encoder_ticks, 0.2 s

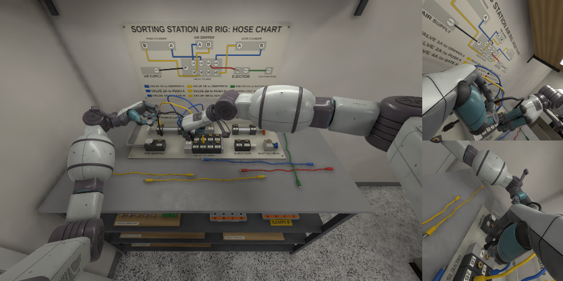R joints 88 34 -95 101 81 -33 -29, 669 84 145, 34 13 -93, 0 99 14, 0, tips 19 48 152, 35 71 155, 8 61 151. L joints 36 20 7 78 99 -85 4, 700 227 218, -32 -92 -21, -92 35 -17, 0, tips 24 -47 134, 28 -65 136, 9 -56 79. Torso joints 563. Base. Head 0 45. Camera 117 0 666, 71 0 -71, 0 -100 0
3047,2436,968,3194,2974,1678,1718,0,19,48,152,35,71,155,8,61,151,2458,2280,2129,2938,3177,1077,2094,0,24,-47,134,28,-65,136,9,-56,79,563,0,0,2048,2047,2560

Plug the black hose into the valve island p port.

3012,2401,1000,3102,3095,1697,1593,0,24,70,144,31,56,150,8,58,150,2487,2279,2134,2890,3197,1056,2055,0,28,-71,119,33,-43,120,9,-56,79,563,0,0,2048,2048,2559
